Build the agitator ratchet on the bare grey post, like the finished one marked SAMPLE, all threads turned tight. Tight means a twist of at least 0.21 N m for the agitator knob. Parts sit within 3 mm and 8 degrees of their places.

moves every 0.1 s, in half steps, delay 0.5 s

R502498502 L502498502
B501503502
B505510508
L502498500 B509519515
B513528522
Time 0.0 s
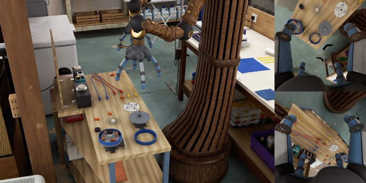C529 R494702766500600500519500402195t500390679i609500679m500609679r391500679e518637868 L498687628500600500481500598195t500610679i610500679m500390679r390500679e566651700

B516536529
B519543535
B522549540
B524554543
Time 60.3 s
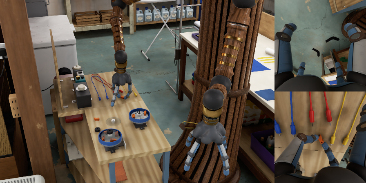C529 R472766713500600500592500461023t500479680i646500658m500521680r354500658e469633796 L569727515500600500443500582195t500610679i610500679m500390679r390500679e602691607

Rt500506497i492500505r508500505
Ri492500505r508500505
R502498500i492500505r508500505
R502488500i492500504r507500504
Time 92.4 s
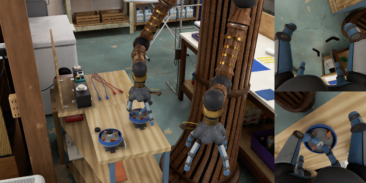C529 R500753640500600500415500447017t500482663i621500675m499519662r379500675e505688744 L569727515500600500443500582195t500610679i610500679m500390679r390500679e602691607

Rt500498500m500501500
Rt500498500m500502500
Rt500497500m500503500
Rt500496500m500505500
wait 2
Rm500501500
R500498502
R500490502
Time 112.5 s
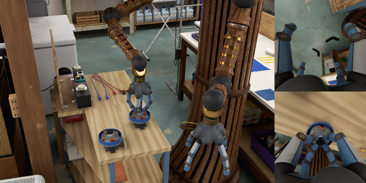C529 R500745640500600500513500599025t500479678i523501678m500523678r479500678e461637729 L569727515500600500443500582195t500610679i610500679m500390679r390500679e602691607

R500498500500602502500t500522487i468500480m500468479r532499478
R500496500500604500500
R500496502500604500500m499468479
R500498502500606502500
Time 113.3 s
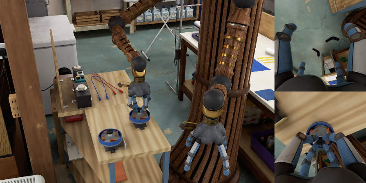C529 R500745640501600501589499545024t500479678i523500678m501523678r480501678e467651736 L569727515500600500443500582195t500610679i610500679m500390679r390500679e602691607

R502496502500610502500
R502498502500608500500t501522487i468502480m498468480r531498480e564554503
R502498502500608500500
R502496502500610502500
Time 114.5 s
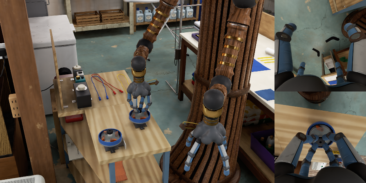C529 R499745640501600500453501412024t500479678i523500678m500522678r479499678e511691743 L569727515500600500443500582195t500610679i610500679m500390679r390500679e602691607

R502498502500600502500
R502498502500596502500e517504489
R502498502500590502500
R502498502500566502500
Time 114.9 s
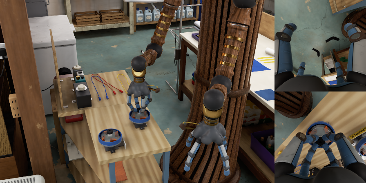C529 R500745640501600500403501476024t500479678i523500678m500522678r479499678e525697739 L569727515500600500443500582195t500610679i610500679m500390679r390500679e602691607

R502498502500530500500
hold
hold
R502498502500528502500
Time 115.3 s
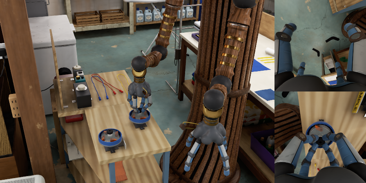C529 R500745640500600500413500550024t500479678i523500678m500522678r479499678e533699736 L569727515500600500443500582195t500610679i610500679m500390679r390500679e602691607

R502498502500560502500
R502498502498574500500
R502498502498580500500
R502498502500576500500
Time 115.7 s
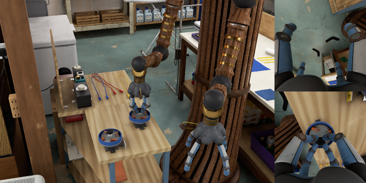C529 R500745640500600501426500567024t500479678i523501678m500523678r479499678e535699735 L569727515500600500443500582195t500610679i610500679m500390679r390500679e602691607

R502498502500564500500
R502498502500538500500
hold
Rt501522487i469500480r531500479
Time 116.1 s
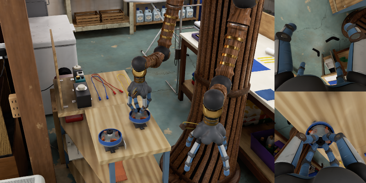C529 R500745640500600500463500593024t500479678i523500678m500523678r479500678e538700734 L569727515500600500443500582195t500610679i610500679m500390679r390500679e602691607

hold
Rt501517490i476500486m500476486r525500485
Rt500506497i491500496m500491496r509500496
R502498502500496500500t500499500i501500500m500501500r499500500
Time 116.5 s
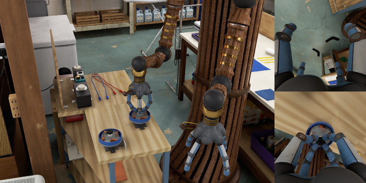C529 R500745640500600500502500600024t500479678i523500678m500523678r479500678e539700733 L569727515500600500443500582195t500610679i610500679m500390679r390500679e602691607

R502498502500494500500t500499500i501500500r499500500
R502498502500494500500t500498500i501500500m500501500r498500500e486498501
R500500502500494500500t500498499i501500499m500501499r498500499
R500500504500488500500t500494500i504499499m500505499r494500500
R500498504500462500500t500494500i506499499m500506499r493500500
R498498504500432500500i506499501m500505501
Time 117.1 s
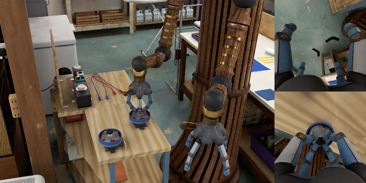C529 R500745640500600500500500600028t500477679i525501679m500525679r478500679e539700733 L569727515500600500443500582195t500610679i610500679m500390679r390500679e602691607

R498500504498414500500i502500501
R500500502498406500500m500500501e479496506
R502498502500404500500
R500498504500402500500
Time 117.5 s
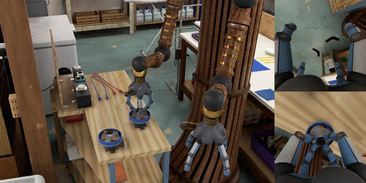C529 R500745640500600501490499600035t500473678i528500678m500527678r474500678e538700733 L569727515500600500443500582195t500610679i610500679m500390679r390500679e602691607

R500500504500400498500e469492507
R500500504500400498500
R500500504500400500500e459488511
R502498502500398500500
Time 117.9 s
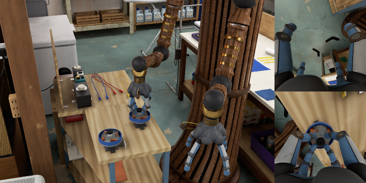C529 R500745639500600500430500572042t500470678i531500679m500531679r470500678e536699735 L569727515500600500443500582195t500610679i610500679m500390679r390500679e602691607

R500498504500396498500
R500500504500396498500e437480515
R500500502500396500500
R500498502500396498500e425466514
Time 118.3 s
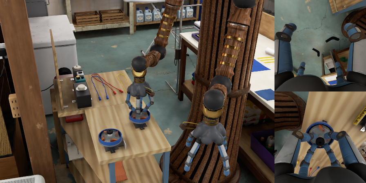C529 R500746640500600500400500502041t500470678i531500679m500530679r470500678e531698737 L569727515500600500443500582195t500610679i610500679m500390679r390500679e602691607

R500498504500396498500
R500498504500396498500
R502498502500396498500e417452505
R500498502500396498500
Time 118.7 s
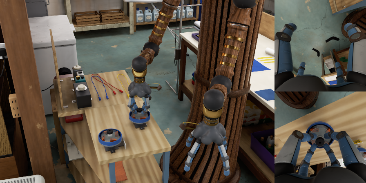C529 R500746640499600500430500429041t500470678i531500679m500530679r470500678e521695740 L569727515500600500443500582195t500610679i610500679m500390679r390500679e602691607

R500498502500396498500
R500498502500396498500
R502498502500396498500
R502498502498396498500
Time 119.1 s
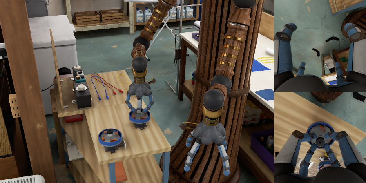C529 R500746640499600501504501400041t500470678i531500679m500530679r470500678e505687743 L569727515500600500443500582195t500610679i610500679m500390679r390500679e602691607

R500498502498396498500
R500498502500396498500
R500498500500396498500
R500498500500396498500m500499500
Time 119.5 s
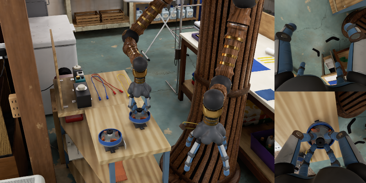C529 R500746640499600501575501434041t500470678i531500679m500530679r470500678e488675743 L569727515500600500443500582195t500610679i610500679m500390679r390500679e602691607

R500496502500404498500t500504500i495500500m500495500r504500500
R502496502500418498500
R502498504500446498500i495500500m500495500e479464482
R502498502498476500500t500504501i495500500m500494500r504500501
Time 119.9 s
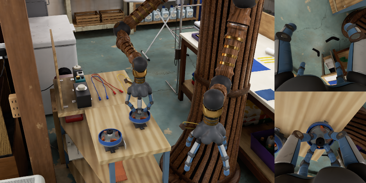C529 R500746640499600500600501510041t500470678i531500679m500530679r470500678e475662740 L569727515500600500443500582195t500610679i610500679m500390679r390500679e602691607

R502498502498492500500i495500500m500494500r504500501
R500498502500496500500t500504500i499500500m500499499r505500500
R500500502500520500500t500501500r506500500
R500500502500556500500t500502499i498500499m500497499r502500499
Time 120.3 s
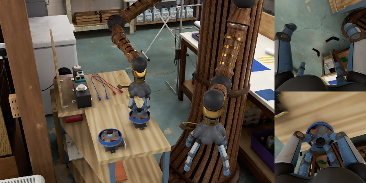C529 R500746640500600501571500570034t500473678i527500679m500527679r473500678e466649735 L569727515500600500443500582195t500610679i610500679m500390679r390500679e602691608

R500500502500584500500t500510495i483500492m499482492r514500492
R500500504500600500500t500519489i471500483m499470483r526499483
R500500504500606500500t500524486i464501477m499463476r533499478
R502498502500606502500r533500478
